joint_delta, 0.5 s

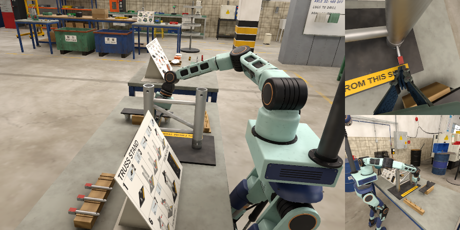R joints 82 82 64 78 -57 52 -110, 514 -377 50, 31 20 -93, 95 -1 31, 0. Torso joints 392. Base. Camera 322 783 671, 7 -90 -42, -99 -10 4

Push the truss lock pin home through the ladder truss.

R516483494566493454534500 B500500500
